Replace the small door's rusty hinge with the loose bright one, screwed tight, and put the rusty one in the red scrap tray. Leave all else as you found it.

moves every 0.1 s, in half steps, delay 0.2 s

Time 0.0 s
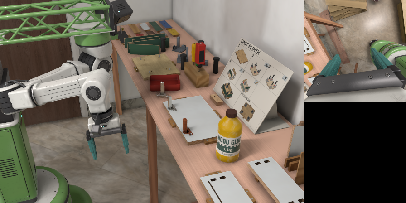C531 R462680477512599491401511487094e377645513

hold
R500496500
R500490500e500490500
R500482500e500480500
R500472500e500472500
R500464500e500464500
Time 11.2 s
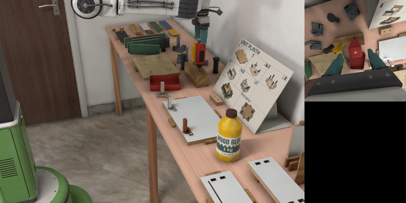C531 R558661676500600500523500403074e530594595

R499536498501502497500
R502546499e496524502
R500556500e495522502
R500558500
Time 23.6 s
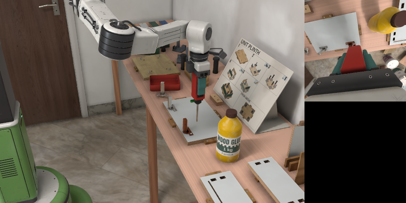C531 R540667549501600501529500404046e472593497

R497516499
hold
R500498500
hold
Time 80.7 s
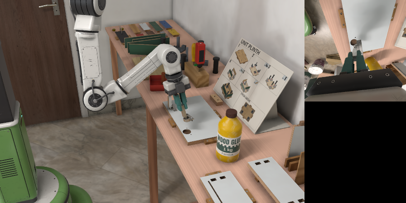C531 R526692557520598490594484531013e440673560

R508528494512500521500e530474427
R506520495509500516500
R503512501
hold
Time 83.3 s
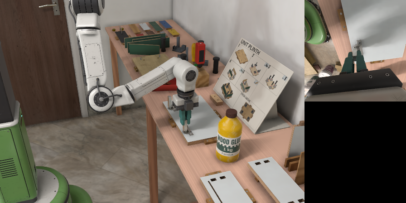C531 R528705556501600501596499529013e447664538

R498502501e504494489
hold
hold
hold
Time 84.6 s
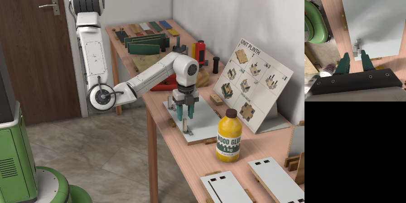C531 R529693556500600500595500530036e451655526

R514396516495480485500e542396417
R519400527494476476500e543388426
R527406540492472473500e552390441
R535414552493470470500e557420472
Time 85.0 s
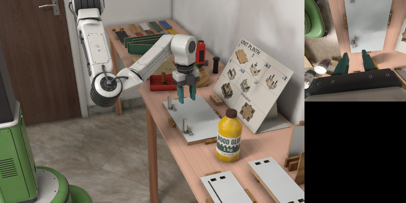C531 R531674560512599497590491542050e460633508

R541428567494470472500e562458501
R544444579495470474500e567480518
R549462588496468482500e579486530
R549476594497466488500e586484540
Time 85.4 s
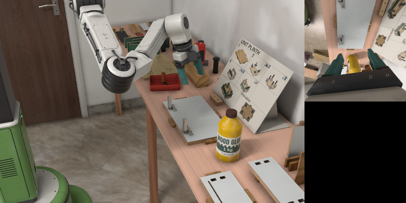C531 R540658574532595497575476562074e474621506

R548484597497464493500e585484547
R545488598496464495500e583482552
R541492600497466497500e580482556
R538490599497466497500e575480558
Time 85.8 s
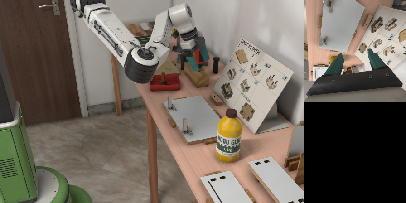C531 R551654597538592504552475582074e493617516

R535492601496464495500e570478563
R531494602496464495500
R527498604497466497500
R523500604496466500500e556482576
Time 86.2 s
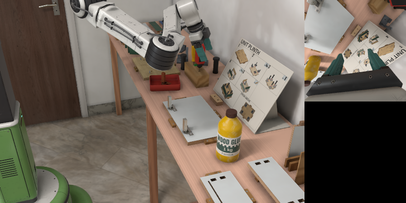C531 R559652619538592511528477593074e508613530

R517504604492466506500e558472584
R512506604489468514500e556468595
R505510603486470522500e551468608
R500512601484470527500e545468618
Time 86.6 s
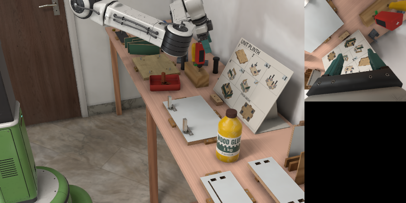C531 R562654639530594513508484598074e521607549

R493516600483472530500e536470627
R487518598484474527500e524478630
R482520592486476522500e511484620
R482518581490480516500
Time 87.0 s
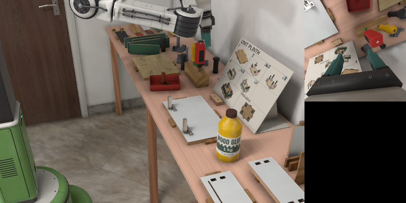C531 R561657661508600505489496599074e529601577

R485514559495486509500
R491510537497492503500
R497504517
hold
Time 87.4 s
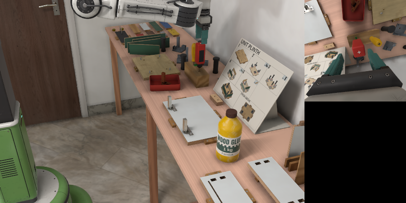C531 R558661675499600499478500597074e529600594

hold
R499500498
hold
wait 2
R499500498
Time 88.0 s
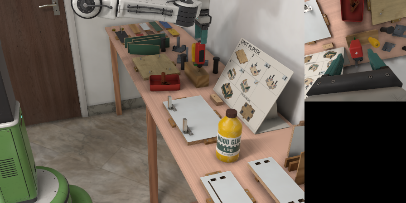C531 R558661675499600499477500597074e529601595

hold
R500500500
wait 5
R500510500
R501522502502498499500
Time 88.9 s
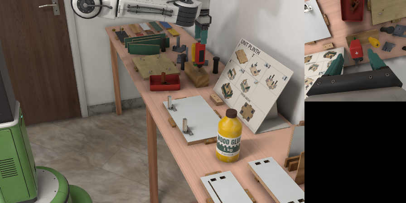C531 R558661675499600499478500597074e529601595

R500536504502496499500
R500544504
R499554503500498500500
R500556500e494522505
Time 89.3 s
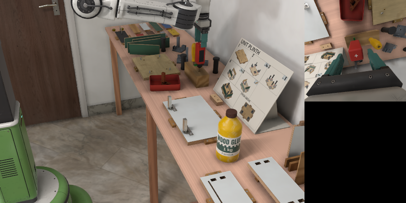C531 R558670676500600500476500597074e528605595

R499558498
R500552500
R500540500
R500526500
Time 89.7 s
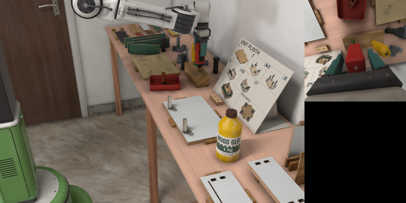C531 R558681676500600500475500597074e526611597

R500512500
R500504500
hold
hold
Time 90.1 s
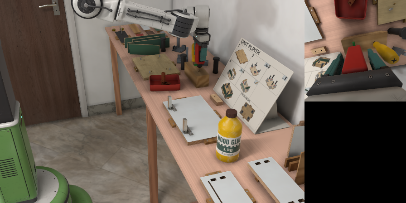C531 R558684676500600500475500597074e525613597

R498500501500500500460
R498500501500500500460
R500498500500500500460
hold
R500498500500500500460
R500500500500500500460
R500500500500500500460
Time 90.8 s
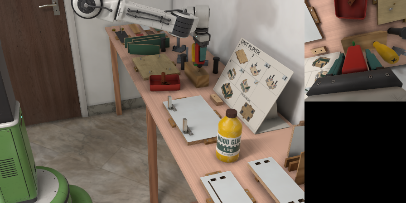C531 R558684676500600500475500597048e525613598

R499500498500500500490
R499500498499500498490
R500500500499500498490
R500500500500500500500
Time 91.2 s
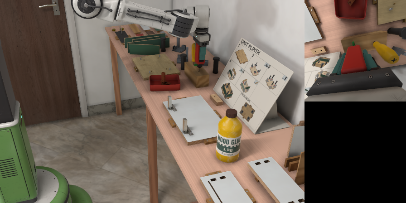C531 R558684676500600500475500597046e525613597

hold
hold
hold
hold
R500486500
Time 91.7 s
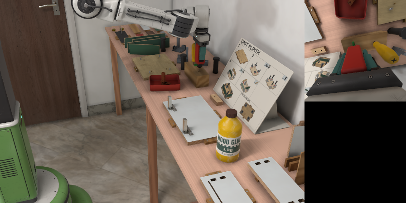C531 R558684676500600500475500597046e525613597

R500468500
R500444500e512466492
R500430500
R500424500
R498428496
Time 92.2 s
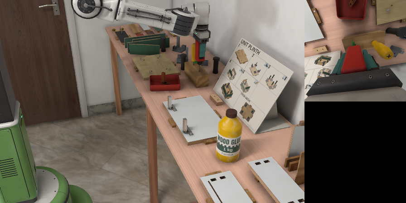C531 R558676676500600500475500597046e527607596

R496438482500496500500
R492448464500492500500
R486462436500480500500e508482430
R483472413498466501500e504482408
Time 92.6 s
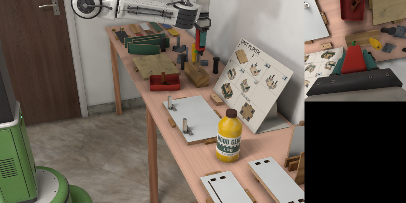C531 R557662673500600500473500596046e529602590

R480484397498456501500e498492398
R476492394498452501500e490498395
R475496393498448501500e483498394
R475498391499444503500e476494394
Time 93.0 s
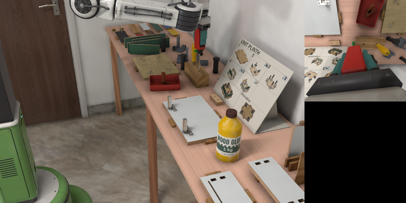C531 R553657652501600500445501584046e528600569

R473500392499440503500e470490395
R474500393498438501500e464486396
R472500394498436501500e457488401
R469500393498434501500e449490402
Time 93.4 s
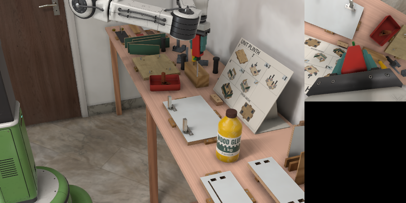C531 R548657631500600500418500557046e522598546

R470498395498432501500e444486405
R468498396498432501500e439480409
R466498397498432501500e431480411
R464498398499430503500e428478419
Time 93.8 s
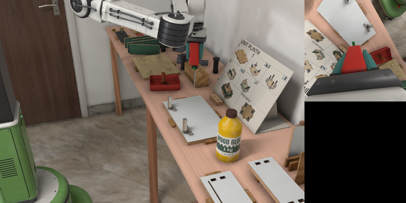C531 R541657606501600499400501505046e510595525

R464498398499430503500e421476422
R463498398498430501500e413472425
R461498399498430501500
R459498400499432503500
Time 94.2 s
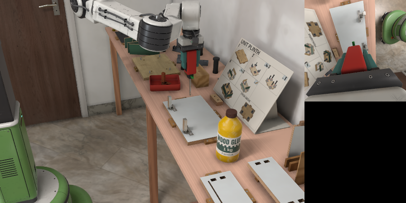C531 R533657583501600499411500454046e492590508

R459498400499432503500
R458498398498432501500
R456498399498434501500
R455498402500436500500
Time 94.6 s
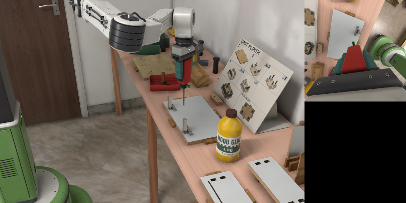C531 R524657561500600498445499417046e470585496

R454500402500440500500e391462477
R454504402499442503500e396466484
R454516404499446503500e404480491
R458532412498450501500
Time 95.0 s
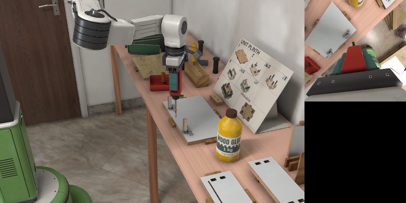C531 R515657542501600498482499402046e447578491

R465552428498454501500
R473570446498460501500
R482586466498472501500
R491592484500484500500
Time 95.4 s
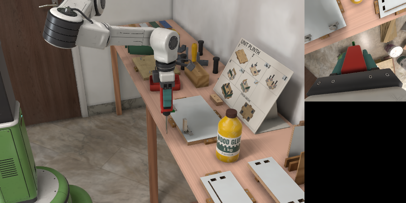C531 R507667525500600498518498402046e433581490

R498592495
R499588498
R501586502
R501586502
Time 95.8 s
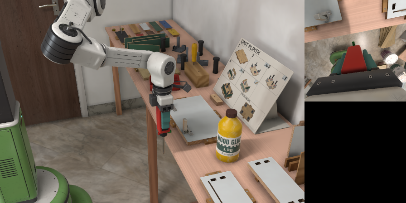C531 R505687521500600498528498404046e434594491

R500586500
R500580500
R500560500e506548513
R500538500
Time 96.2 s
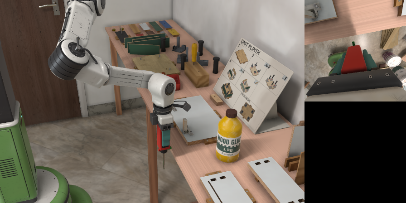C531 R505706521500600498528498404046e436607493

R500518500
hold
hold
hold
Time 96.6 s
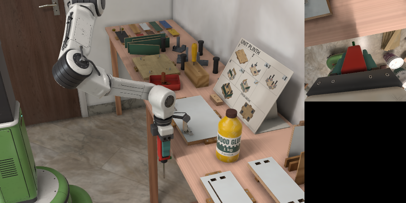C531 R505714522500600498528498404046e436612495

hold
R508496503
R516496506
R520498506
R520498506
R516498506
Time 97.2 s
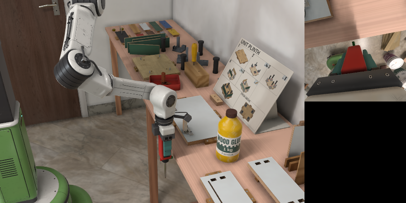C531 R508714522500600498528498404046e439612495

R513498505
hold
hold
R500498500
